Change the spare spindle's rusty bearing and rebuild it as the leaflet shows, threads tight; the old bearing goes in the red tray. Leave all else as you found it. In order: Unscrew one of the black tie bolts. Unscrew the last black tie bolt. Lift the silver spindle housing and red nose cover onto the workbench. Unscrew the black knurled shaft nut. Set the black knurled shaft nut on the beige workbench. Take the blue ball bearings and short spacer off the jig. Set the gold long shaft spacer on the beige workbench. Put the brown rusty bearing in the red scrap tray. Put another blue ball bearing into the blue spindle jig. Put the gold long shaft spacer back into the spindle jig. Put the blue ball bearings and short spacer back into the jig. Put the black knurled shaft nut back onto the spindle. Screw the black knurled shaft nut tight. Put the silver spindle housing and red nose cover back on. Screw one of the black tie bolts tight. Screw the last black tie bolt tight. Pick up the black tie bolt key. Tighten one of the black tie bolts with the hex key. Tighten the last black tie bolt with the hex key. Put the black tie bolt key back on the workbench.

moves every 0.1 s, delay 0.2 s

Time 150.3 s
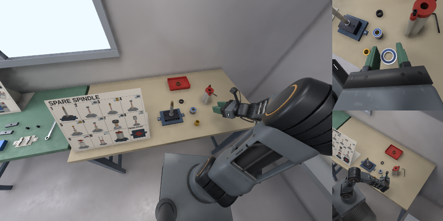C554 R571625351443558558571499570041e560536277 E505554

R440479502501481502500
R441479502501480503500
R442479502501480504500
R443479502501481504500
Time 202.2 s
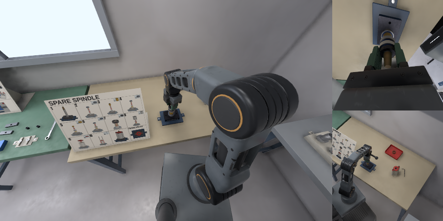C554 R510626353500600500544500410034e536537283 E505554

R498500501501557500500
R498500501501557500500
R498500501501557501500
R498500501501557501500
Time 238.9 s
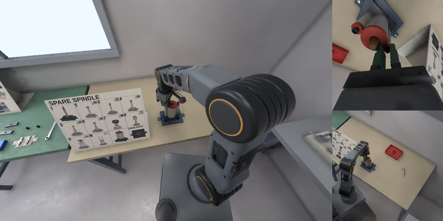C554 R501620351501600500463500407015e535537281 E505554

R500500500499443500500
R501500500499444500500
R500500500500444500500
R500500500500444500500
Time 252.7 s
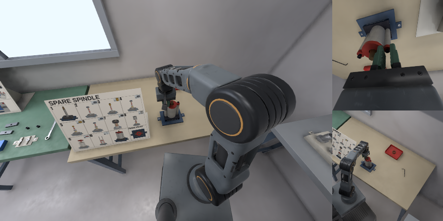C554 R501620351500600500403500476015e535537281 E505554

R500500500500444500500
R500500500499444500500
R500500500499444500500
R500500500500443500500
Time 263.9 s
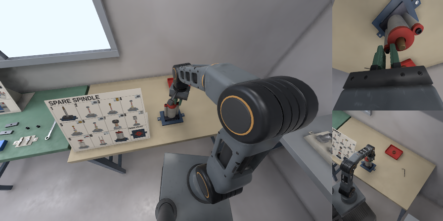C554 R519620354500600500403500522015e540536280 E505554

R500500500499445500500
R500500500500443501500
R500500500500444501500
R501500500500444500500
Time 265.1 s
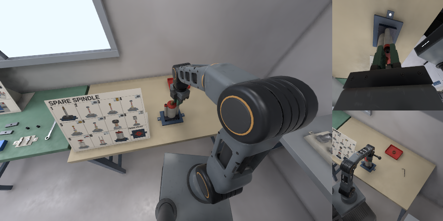C554 R519620354500600499565499424015e540536280 E505554

R500499500500447501500
R500500500500467501500
hold
hold
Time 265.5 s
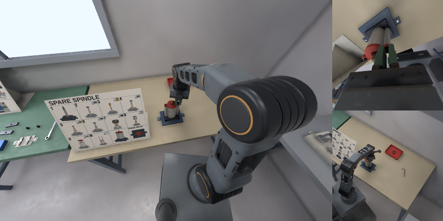C554 R519620354500600499600500495009e540536280 E505554

hold
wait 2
R500500500500523500500
R500500500500547500500
R500500500500556500500
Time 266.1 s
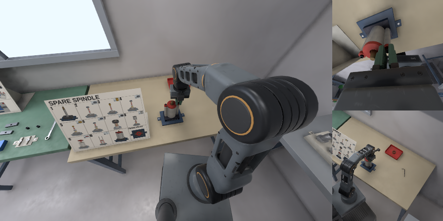C554 R519620354500600499600500506009e540536280 E505554

R500500500500556499500
R500500500500556499500
R500500500500556499500
R500500500500556499500
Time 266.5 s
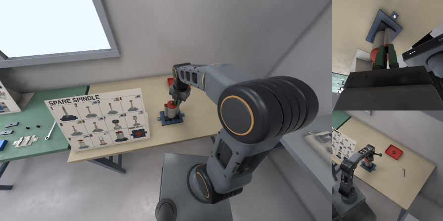C554 R519620354500600499577500436009e540536280 E505554

R500501500500556499500
R500501500500556500500
R500501500500557500500
R500501500500556499500
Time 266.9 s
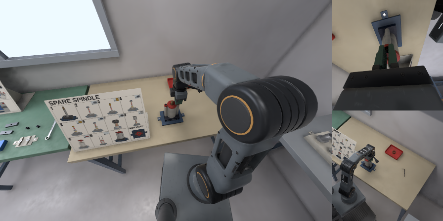C554 R519620354500600499505499400009e540536280 E505554

R500501499500556499500
R500501499500555500500
R500501499500556500500
R500501499500557499500
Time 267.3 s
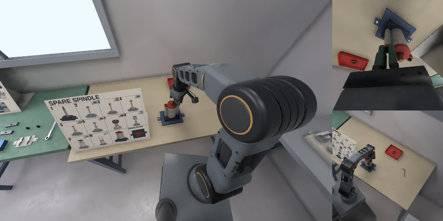C554 R519620354500600499428500430009e540536280 E505554

R500501499500556499500
R500501499500556500500
R500501499500556500500
R499501499500556500500
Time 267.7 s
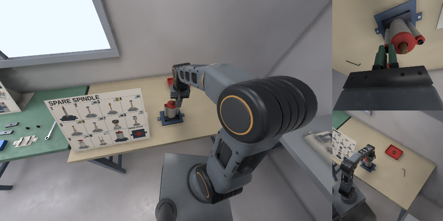C554 R519620354501600500400501506009e540536280 E505554

R499501499500556500500
R499501499500556500500
R499501499500556500500
R499501499500557500500
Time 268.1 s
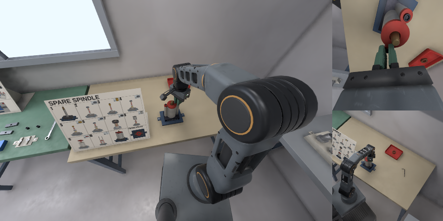C554 R519620354500600500437500578009e540536280 E505554

R499501500500556499500
R499501500500556499500
R499501500500556500510
R499501500501556500506
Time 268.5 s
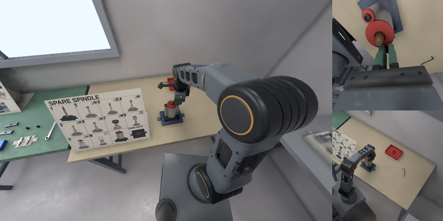C554 R519620354500600499516501599009e540536280 E505554

R499501500501548500500
R499500500500509500500
R500500500500468500500
R500500500500448500500
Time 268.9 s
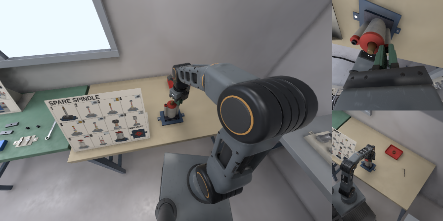C554 R519620354500600500582500558013e540536280 E505554

R500500500500444501500
R500500500500444501500
R500500500500444500500
R500500500500444500500
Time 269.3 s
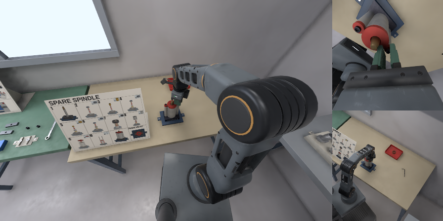C554 R519620354500600500532500595015e540536280 E505554

R500500500499444500500
R501500500499444500500
R500500500500445501500
R500500500500444501500
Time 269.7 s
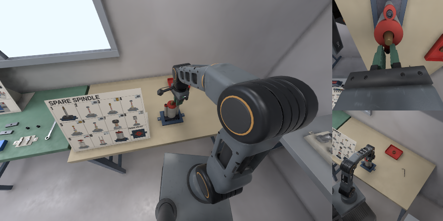C554 R519620354500600500451501587015e540536280 E505554

R500499500500444500500
R500500500500443500500
R500500500500443500500
R500500500499444500500
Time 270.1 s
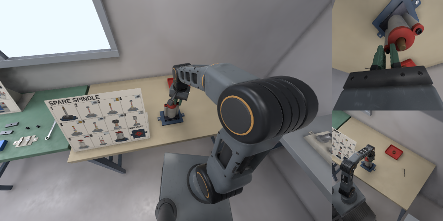C554 R519620354500600500406500533015e540536280 E505554

R500500500499444500500
R500500500500444501500
R500500500500444501500
R500500500500444500500
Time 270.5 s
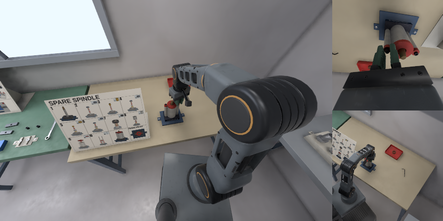C554 R519620354500600499412500452015e540536280 E505554

R500500500500444500500
R500499500500444500500
R500499500500444500500
R500500500500444501500
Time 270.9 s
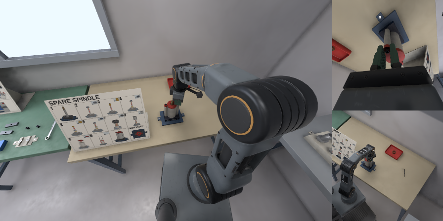C554 R519620354500600500487500401015e540536280 E505554

R500500500499444501500
R501500500500444500500
R500500500500443500485
R500500500500444500500
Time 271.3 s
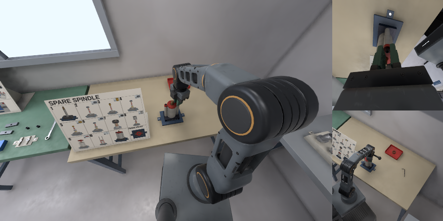C554 R519620354500600499564500423015e540536280 E505554

R500500500500448500500
R500500500500467500500
hold
hold
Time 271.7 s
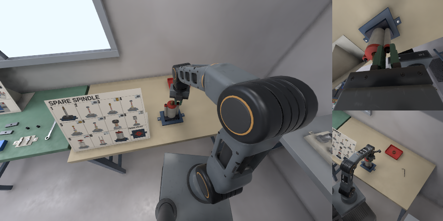C554 R519620354501600500600499495013e540536280 E505554

R500500500500500501500
hold
hold
R500500500500523500500
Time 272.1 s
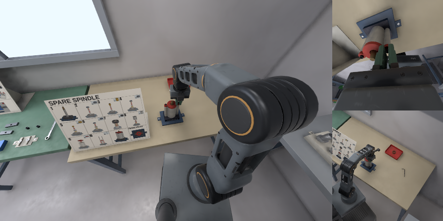C554 R519620354501600500600499505009e540536280 E505554

R499500500500547500500
R500500500500556500500
R500500500500556499500
R500500500500556499500
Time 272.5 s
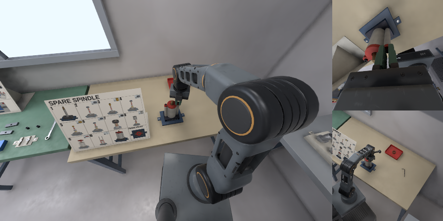C554 R519620354500600500598500483009e540536280 E505554

R500500500500556500500
R500500500500557500500
R500500500500555500500
R500500500500556499500
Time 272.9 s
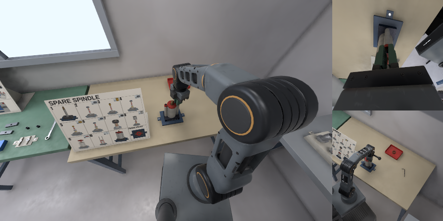C554 R519620354500600500544500410009e540536280 E505554

R500500500500557499500
R500500500500556500500
R500500500500557500500
R500500499500556500500
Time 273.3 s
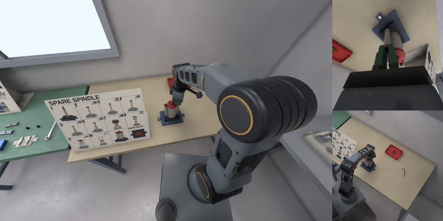C554 R519620354500600500464500407009e540536280 E505554

R500500499500556500500
R500500499500556499500
R500500499500556499500
R500500499500556500500
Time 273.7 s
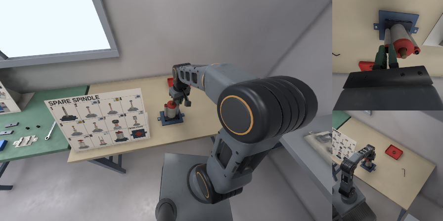C554 R519620354500600500406500465009e540536280 E505554

R500500499500556500500
R499500499500556500500
R499500499500556500500
R499500499500556499500
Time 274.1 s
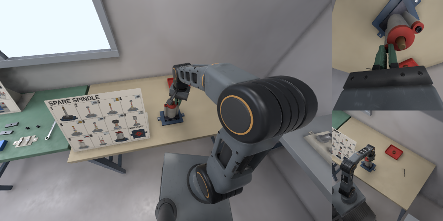C554 R519620354500600500411500546009e540536280 E505554

R499500499500556499500
R499500499500556500500
R499500500500556500500
R499500500500557500500
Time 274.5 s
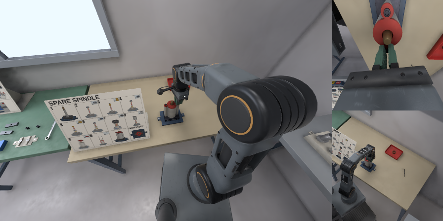C554 R519620354501600499475501597009e540536280 E505554

R499500500501556500510
R499500500501556500507
R499500500500548500500
R499500500500510500500
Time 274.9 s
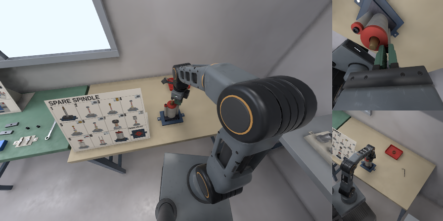C554 R519620354500600499555500583009e540536280 E505554

R499500500500468500500
R500500500500448500500
R500500500500444501500
R500500500500444501500
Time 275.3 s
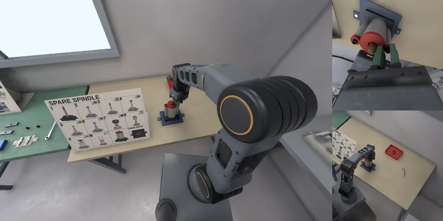C554 R519620354500600499568500573016e540536280 E505554

R500500500500443500500
R500500500500444500500
R500500500499444500500
R501500500499444500500
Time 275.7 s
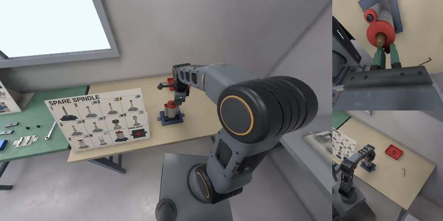C554 R519620354500600500491500600016e540536280 E505554

R500500500500444501500
R500500500500443501500
R500499500500443500500
R500500500500444500500
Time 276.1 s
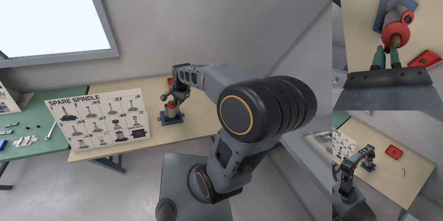C554 R519620354500600500421500561016e540536280 E505554

R500500500500444500500
R500500500499443500500
R500500500499443500500
R500500500500443501500
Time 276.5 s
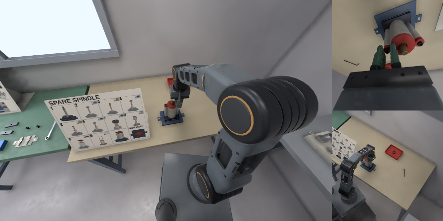C554 R519620354500600500402500482016e540536280 E505554

R501500500500444501500
R500500500500444500500
R500500500500444500500
R500500500500443500500
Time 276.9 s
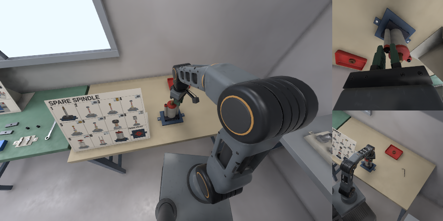C554 R519620354500600500447500415016e540536280 E505554

R500500500500443500500
R500500500499444500500
R500500500499444500500
R500500500500444501500
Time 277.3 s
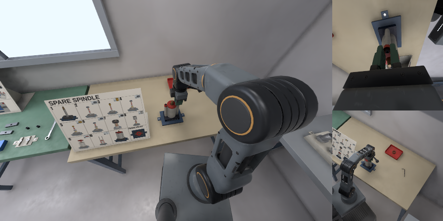C554 R519620354500600500528500404016e540536280 E505554

R500499500500444501485
R501499500500444501500
R500500500500448500500
R500500500500467500500
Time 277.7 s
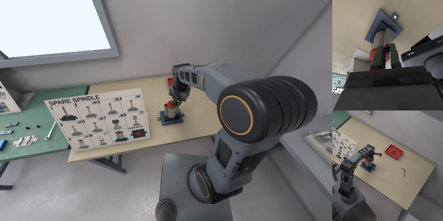C554 R519620354500600499590500457016e540536280 E505554

R500500500500488500500
hold
hold
hold
